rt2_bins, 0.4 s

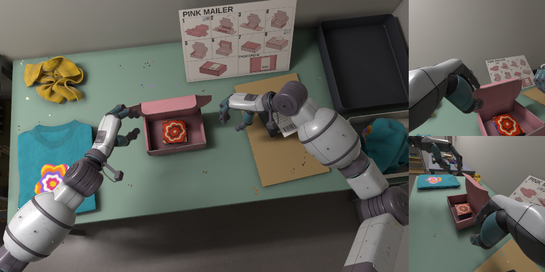R 697 -110 931, -23 27 -93, 67 74 5, 31, tips 21 32 153, 29 84 154, 5 84 154. L 708 215 1006, 39 -52 -76, -88 1 -47, 30, tips 21 -33 153, 30 -84 155, 5 -83 155. Base. Camera 297 35 2106, 30 -4 -95, -12 -99 0

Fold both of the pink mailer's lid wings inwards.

0 138 113 136 152 154 85 188 128 128 128 128 128 128 128 128 128 143 155 119 103 163 121 190 128 128 128 128 128 128 128 128 128 128 128 128
